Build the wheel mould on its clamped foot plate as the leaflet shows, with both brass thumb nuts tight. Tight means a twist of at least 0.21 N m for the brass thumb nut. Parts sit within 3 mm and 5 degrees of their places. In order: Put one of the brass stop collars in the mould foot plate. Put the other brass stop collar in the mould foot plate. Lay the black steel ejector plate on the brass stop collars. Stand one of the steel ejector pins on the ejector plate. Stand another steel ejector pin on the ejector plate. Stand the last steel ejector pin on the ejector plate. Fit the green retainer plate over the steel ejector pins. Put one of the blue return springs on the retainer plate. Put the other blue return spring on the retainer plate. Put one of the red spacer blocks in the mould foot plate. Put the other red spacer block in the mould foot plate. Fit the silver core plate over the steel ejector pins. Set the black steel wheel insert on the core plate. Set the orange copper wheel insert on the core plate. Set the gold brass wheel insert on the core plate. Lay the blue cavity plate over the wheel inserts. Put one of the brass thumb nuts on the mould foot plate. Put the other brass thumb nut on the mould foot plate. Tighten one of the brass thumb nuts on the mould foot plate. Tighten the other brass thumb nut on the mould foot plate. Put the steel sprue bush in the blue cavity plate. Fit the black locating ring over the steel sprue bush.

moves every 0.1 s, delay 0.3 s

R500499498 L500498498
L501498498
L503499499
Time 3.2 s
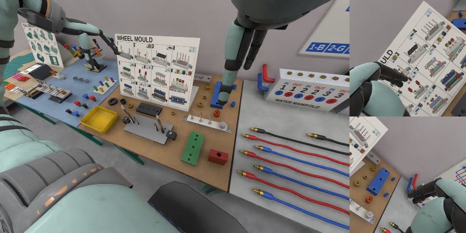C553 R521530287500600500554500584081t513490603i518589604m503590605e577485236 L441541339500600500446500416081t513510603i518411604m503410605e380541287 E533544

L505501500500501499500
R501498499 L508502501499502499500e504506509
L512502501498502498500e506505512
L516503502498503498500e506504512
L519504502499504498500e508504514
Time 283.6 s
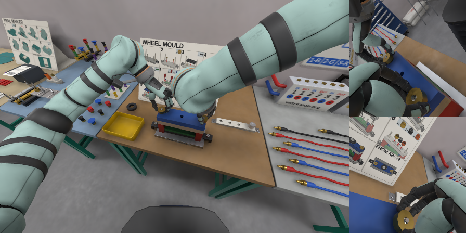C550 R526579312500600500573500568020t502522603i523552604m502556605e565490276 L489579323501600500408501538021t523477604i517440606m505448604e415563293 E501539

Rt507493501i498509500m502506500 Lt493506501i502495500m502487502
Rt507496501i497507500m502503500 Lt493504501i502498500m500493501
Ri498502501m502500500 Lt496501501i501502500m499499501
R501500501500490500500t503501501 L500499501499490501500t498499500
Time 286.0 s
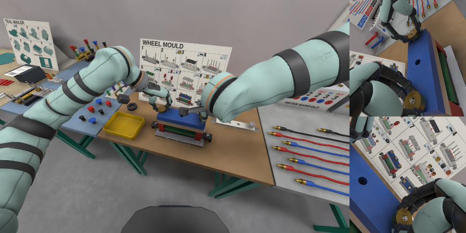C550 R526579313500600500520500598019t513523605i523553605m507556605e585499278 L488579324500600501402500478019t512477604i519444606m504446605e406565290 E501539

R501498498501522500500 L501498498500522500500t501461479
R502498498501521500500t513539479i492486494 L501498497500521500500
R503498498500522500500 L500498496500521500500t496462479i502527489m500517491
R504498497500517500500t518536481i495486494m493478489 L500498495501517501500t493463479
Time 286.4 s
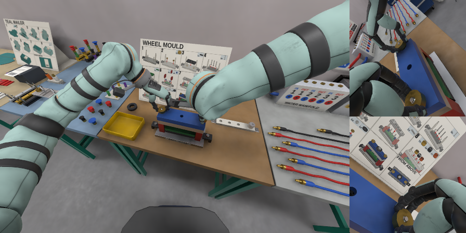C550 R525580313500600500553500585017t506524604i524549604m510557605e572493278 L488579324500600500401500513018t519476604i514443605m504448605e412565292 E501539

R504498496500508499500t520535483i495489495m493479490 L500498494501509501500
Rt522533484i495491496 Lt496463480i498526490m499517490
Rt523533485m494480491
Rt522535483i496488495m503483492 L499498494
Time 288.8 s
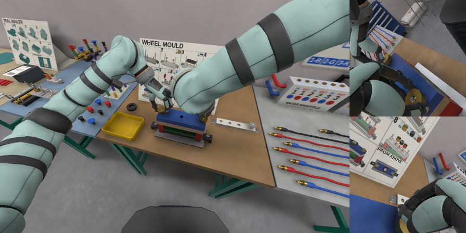C550 R525579313501600501572499569001t524543597i517556604m505558605e564490276 L488579323500600501408500540020t523477604i521441606m503448605e415563293 E501539

Rt485473500i501498500 Lt493509500i500495499m501488500
Rt496498499i500497500m500499500 Lt492506500i500497499m502488499
Rt500508500m500499500 Li499500500m502494500
Rt503511500i500499500 Lt496500500m502500500
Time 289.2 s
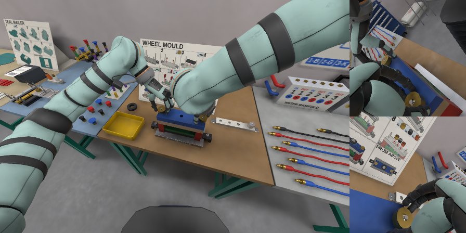C550 R525579313501600501573499569046t514508605i519568605m505565605e564491278 L488579323500600501408500540029t522481604i521437606m503443605e415564295 E501539

Rt502507500i500499500
Rt501504500
Ri501498501
hold
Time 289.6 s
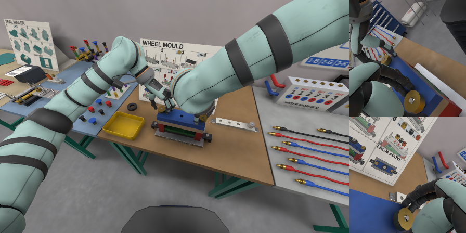C550 R525579313501600500573499569040t512512605i519565605m505564605e564491278 L488580324500600500408500540038t514486604i520436606m505435605e415564295 E501539

Rt500501500
hold
hold
hold
hold
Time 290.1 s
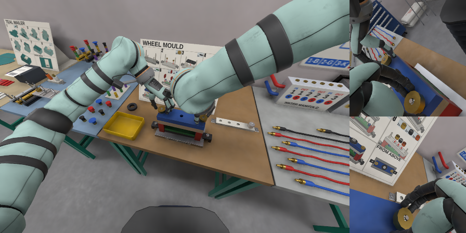C550 R525579313501600500573499569037t513515605i520563606m505564605e564491278 L488580324500600501408500540037t513486604i520436606m505436605e415564295 E501539

hold
R501498498500501500500
R501498498500502500500
hold
R501499499
hold
L500497499
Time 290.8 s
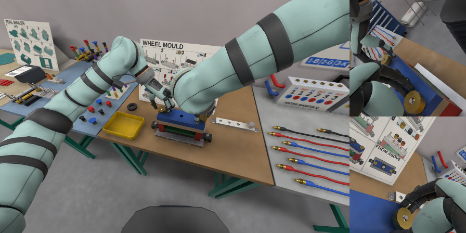C550 R525579313501600500574499568036t513515605i520563606m505564605e564491278 L488580324500600501408500540037t513486604i520436606m505436605e415564295 E501539

L500486499500498500500
L500472499500494500500
L500461498500489500500
L501455498500485500500
L500453499500482500500
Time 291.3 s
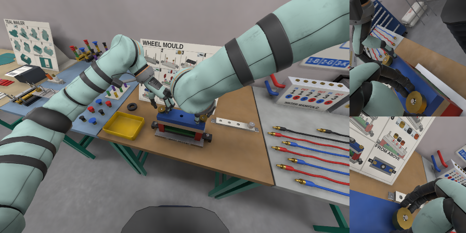C550 R525579313501600500574499567036t513515605i520563606m505564605e564491277 L488576324500600500407500537037t513486604i520436606m505436605e415559295 E501539

L499453499500482500500
L498453498500482499500
L496454498500482499500
L490455497500482500500
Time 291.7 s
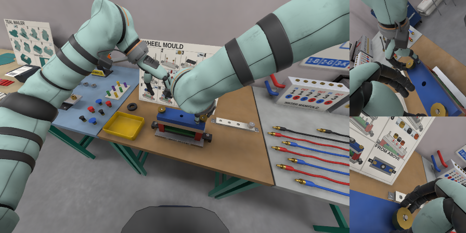C550 R525579313501600500574499567036t513515605i520563606m505564605e564491278 L488556324500600501401500514037t513486604i520436606m505436605e412545295 E501539

L485456496500482500500
L479460495500482500500
L473465494500482500500
L467471493500482500500e479484481
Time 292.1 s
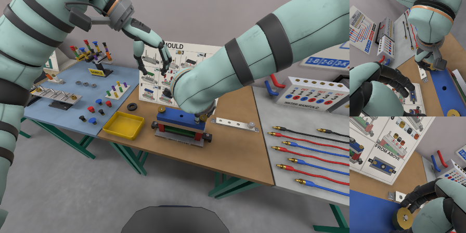C550 R525579313501600500574499567036t513515605i520563606m505564605e564491278 L485537323500600500401500486037t513486604i520436606m506436605e408530291 E501539

L462477493500482500500
L459485493500482500500
L457491492500482500500
L456496491500482500500
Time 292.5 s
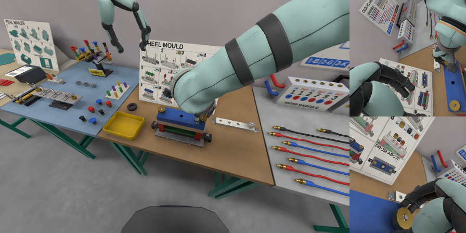C550 R525579313501600500574499568036t513515605i520563606m505564605e564491278 L471523321500600500409500459037t513485604i520436606m505436605e398522282 E501539

L456500492500482501500
L457505492499482501500
L459510492499482500500
L461515493500482500500
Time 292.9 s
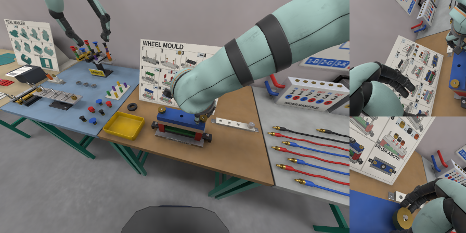C550 R525579313501600500574499568036t513515605i520563606m505564605e564491278 L452520318501600501424501435037t513485604i520436606m505436605e385521268 E501539

L464520493500482501500
L469526493499482501500
L474532494499482501500
L480536496500483501500
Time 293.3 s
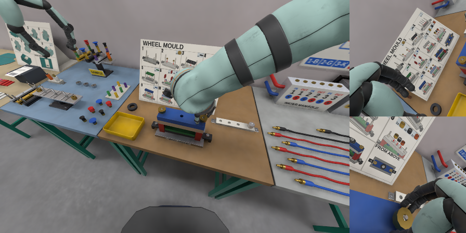C550 R525579313501600500574499568036t513515605i520563606m505564605e564491278 L436525316501600501442501418037t513485604i520436606m506436605e377522255 E501539

L485539497500483500500
L490541497500482500500
L495542497500482500500
L498537498500485500500
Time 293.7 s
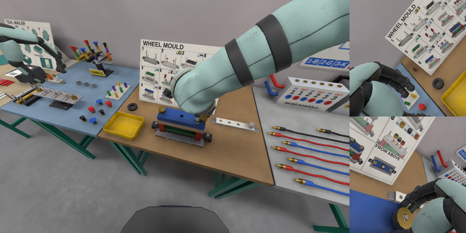C550 R525579313501600500574499568036t513515605i520563606m505564605e564491278 L423540314500600500467500406037t513485604i520436606m506436605e372522239 E501539

L500528499501488500500
L501516499501493500500
hold
hold
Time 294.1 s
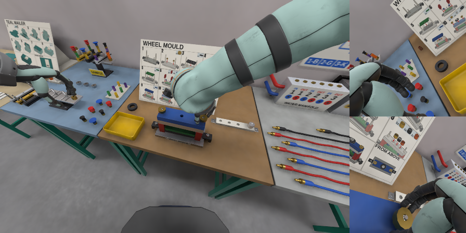C550 R525579314501600500574499567036t513515605i520563606m505564605e564491278 L420558313501600500492500400037t513485604i520436606m506436605e372522232 E501539

hold
hold
R504486499500498500500
R509475500500496500500t500499500i500502500m500501500
R520477502500492501500
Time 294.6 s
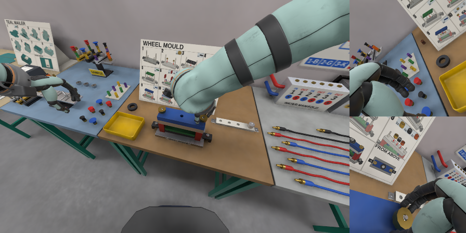C550 R525579314501600500574499567036t513515605i520563606m505564605e564491278 L420563313501600501498501400037t513485604i520436606m506436605e372522232 E501539

R531485504500488500500
R541495507500485500500
R548503509500483500500
R550508509500482500500
